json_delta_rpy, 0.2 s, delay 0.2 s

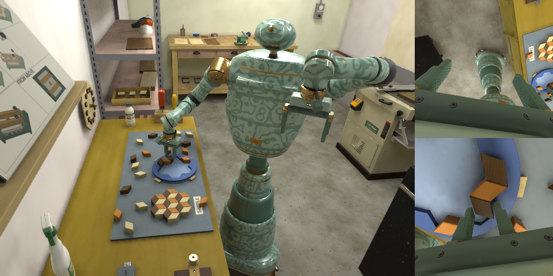R 211 -430 56, 0 0 -100, 1 -100 0, 35. L 481 200 502, 0 0 -100, 0 -100 0, 110. Base. Camera 1299 205 935, -80 -31 -52, -39 92 4

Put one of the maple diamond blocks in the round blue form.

{"right": {"position": {"x": -18.2, "y": -2.5, "z": 11.6}, "rotation": {"roll": 0.1, "pitch": 0.0, "yaw": -4.3}, "grip": 0.36}}
